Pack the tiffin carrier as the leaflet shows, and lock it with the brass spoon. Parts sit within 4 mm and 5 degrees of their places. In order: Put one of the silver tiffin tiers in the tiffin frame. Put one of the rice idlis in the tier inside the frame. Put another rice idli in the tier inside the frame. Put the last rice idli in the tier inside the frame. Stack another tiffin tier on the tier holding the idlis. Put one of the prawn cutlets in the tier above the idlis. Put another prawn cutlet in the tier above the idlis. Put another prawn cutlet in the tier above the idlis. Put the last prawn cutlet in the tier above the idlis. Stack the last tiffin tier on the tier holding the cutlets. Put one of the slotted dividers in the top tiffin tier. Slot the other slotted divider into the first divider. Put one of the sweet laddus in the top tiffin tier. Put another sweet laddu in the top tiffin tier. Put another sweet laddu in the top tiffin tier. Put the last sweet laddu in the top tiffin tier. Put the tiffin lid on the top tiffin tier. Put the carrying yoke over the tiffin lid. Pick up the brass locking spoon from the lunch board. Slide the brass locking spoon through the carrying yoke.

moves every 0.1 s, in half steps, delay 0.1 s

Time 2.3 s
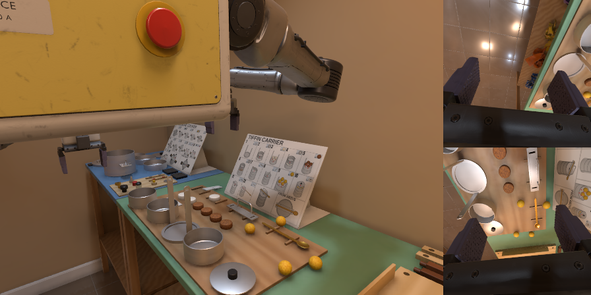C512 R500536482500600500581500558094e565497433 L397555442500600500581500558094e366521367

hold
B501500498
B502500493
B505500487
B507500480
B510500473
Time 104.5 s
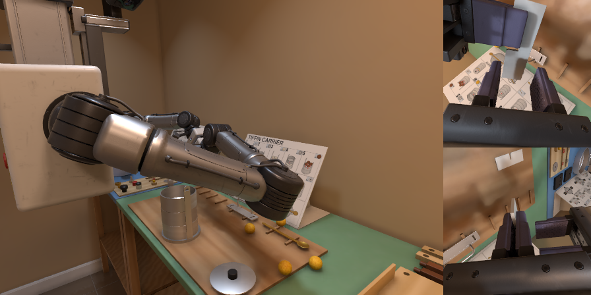C512 R477568486458571557458429557003e526553386 L481562499539574445448567553042e387533555

R493498489486512504500 L412496539494446557500
R488494479472524508500 L413498537496442558500
R482492469461538511500 L413498537499440556500e439460506
R477490461454548513500 L413498537502440553500
R473488458453554510500 L413498537505438552500
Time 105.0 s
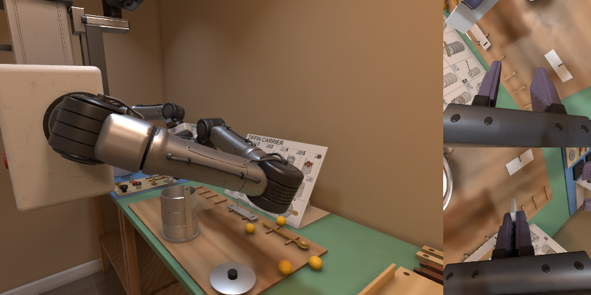C512 R473566479466582546483446582003e527549389 L457561510522589460405528510042e370523557

R475488459451558508500 L415498536506438548500
R475488459455560504500 L432498529506450535500
R475486459457562503500e498466539 L452500520505464525500
R476486457458564499500 L475500511504480514500
R476488457461564496500
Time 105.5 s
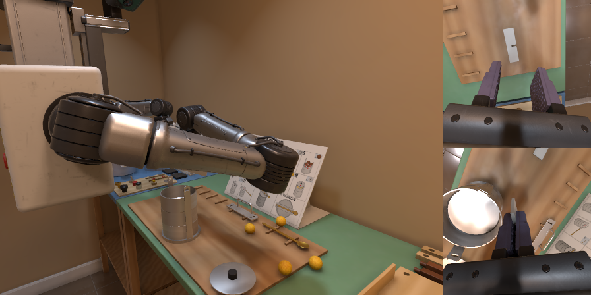C512 R466563468483596524537484592003e527541399 L441561517510595470404501471042e359519556

R476486457464564493500e493460542
R475490459468566490500e495440542
R479512462472560489500e493450536
R482536469478548489500e494466525
R489550482487528494500e499492508
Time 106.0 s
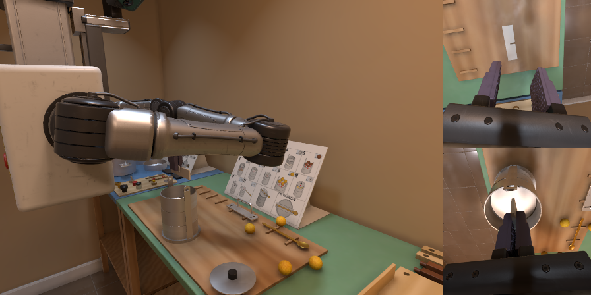C512 R460566457500600500581500559003e525530408 L441561517509595471404500471042e359519556

R497550495 L500500500
R501532498
R500510500
hold
hold
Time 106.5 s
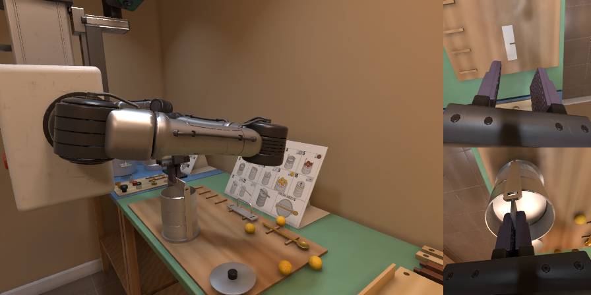C512 R460572457500600500582500557003e525532408 L441561517509595471404500471042e359519556

R500504500495500496500
R501506498488500492500
R500506500490500493500
R500508500495500496500
R500510500
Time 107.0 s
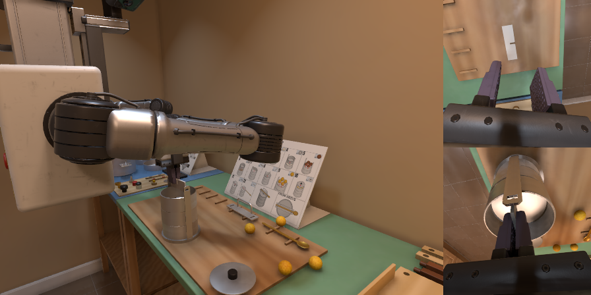C512 R460573457505600493582500557003e523532411 L441561517509595471404500471042e359519556

R500510500
R499508504
R497506503
R497508501504500501500
R500508500507500504500
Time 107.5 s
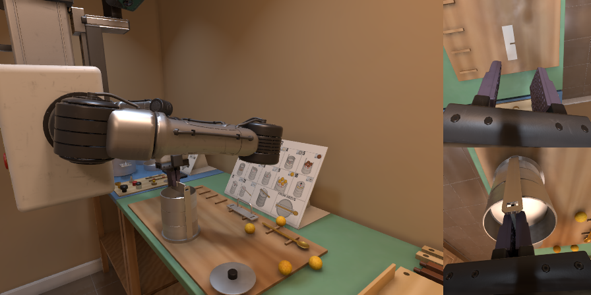C512 R459575457504600494582500557003e523533411 L441561517509595471404500471042e359519556

R503508499508500507500
R503508499508500507500
R501516498507500504500
R499524497
R500530500
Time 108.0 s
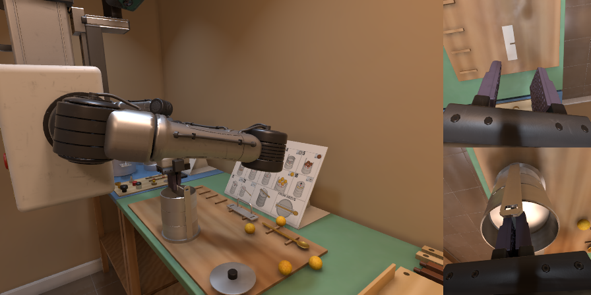C512 R460580457500600500582500557003e525537407 L441561517509595471404500471042e359519556

R502530501
R500524500
R500516500
R500510500
R500506500
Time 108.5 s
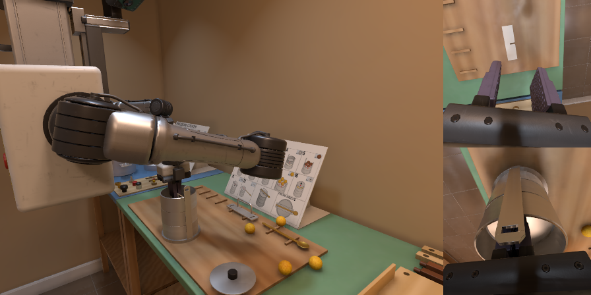C512 R460585457500600500582500557003e524540406 L441561517509595471404500471042e359519556

R500502500
hold
hold
R500500500500500500510
hold
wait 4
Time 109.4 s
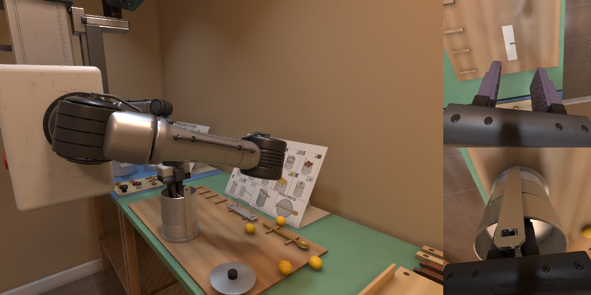C512 R460585457500600500582500557013e524541406 L441561517509595471404500471042e359519556

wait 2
R500472500
R507446498
R539442489503496503500
R571452476504492508500
R595466465506490508500
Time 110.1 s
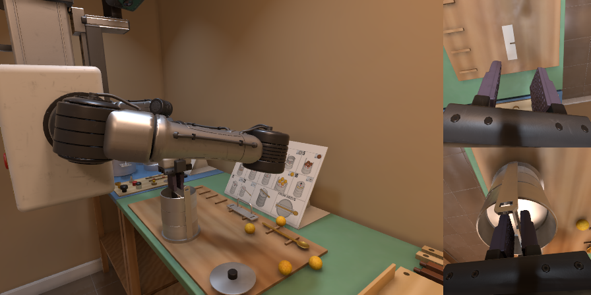C512 R468574454497600502580501559013e529534398 L441561517509595471404500471042e359519556

R606476462508488509500
R609480459510486509500
R607480454510486509500 L499504502501498503497
R597480439510486509500 L498528506505494504497
R583478424510486509500 L497556510512486508500
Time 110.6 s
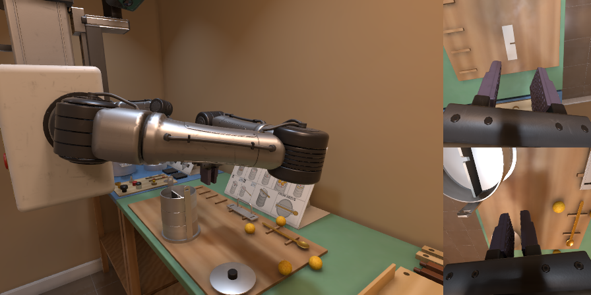C512 R494569444489599509573502568013e535529363 L441562517509596472405500470042e360520556

R569480409510488509500 L493584515517478512500
R559480401510488509500 L494602519523474514500e518524502
R553480399510486507500 L493606521525474512500
R549482404510488507500 L493600521524474510500
R539486422508490507500 L495580517519478506500
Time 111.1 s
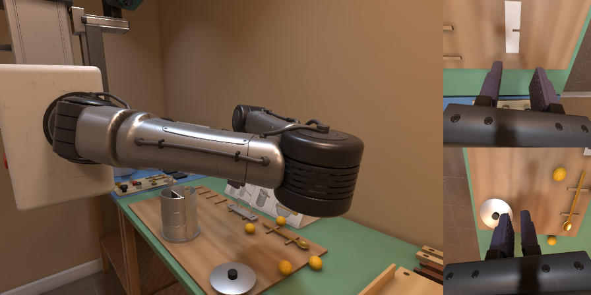C512 R512562416478596517563501577013e526525326 L440589522502600493415498448039e364527556

R525490447505494504500 L496554511515486505500
R514494475 L498526508
L501508504502498501500
L499500502
hold
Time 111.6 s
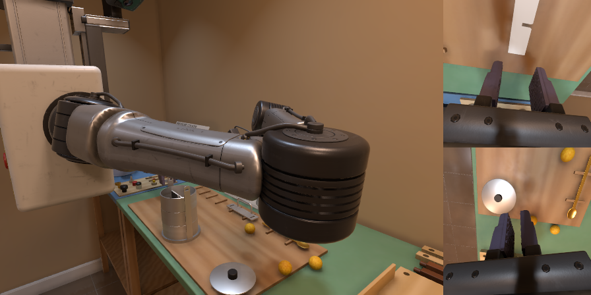C512 R516561408476595519561500579013e522523318 L439597524500600500419500442039e366531555

hold
hold
L503526497
L504552493
L505568491
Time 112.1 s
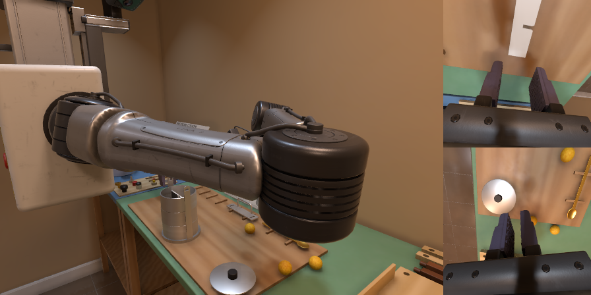C512 R516561408476595519561500579013e522523318 L440604523500600500419500442039e368533555

L504568493
L503556497e516520497
L501540498
L499520502
hold
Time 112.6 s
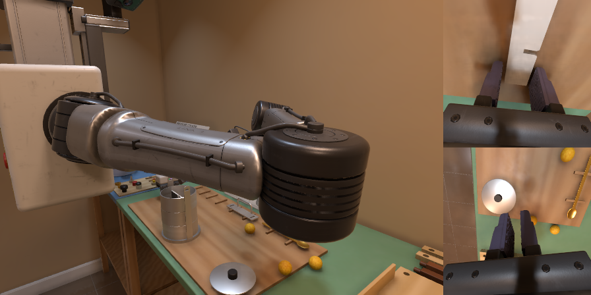C512 R516561408476595519561500579013e522523318 L440615522500600500419500442039e371538554

L500500500
L502500501500500500492
hold
L500500500
hold
L500500500500500500492
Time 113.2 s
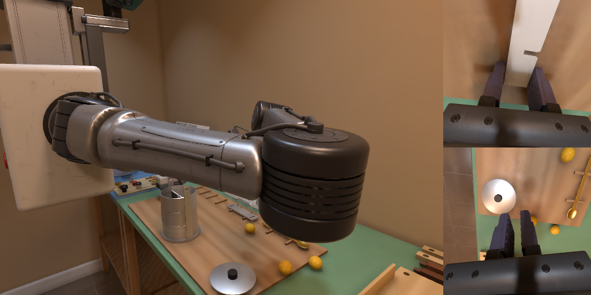C512 R516561408476595519561500579013e522523318 L440615522500600500419500442032e371539554

hold
hold
hold
R483500522508484501507 L504472495499504497500
R461500549516466501500e520508536 L511442487496512492500
R445498573525452502500e529514555 L528430471490532484500
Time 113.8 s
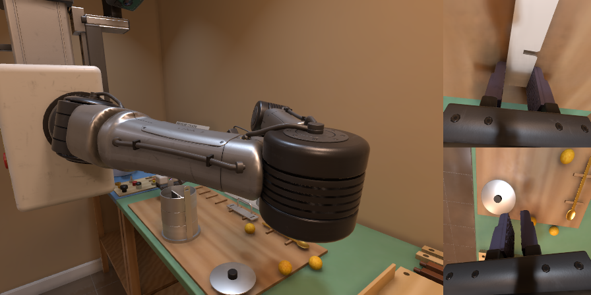C512 R513561411474594521555497584013e524524322 L441611521501600499417501444031e370536555

R435498586532444500500e531522573 L547432452485552474500
R429498593536440499500e531528581 L557434440484560465500
R428498595539440498500 L557434440485560462500
R428498595542440494500 L554434442489560461500
R426498594542442492500 L557432440492560458500
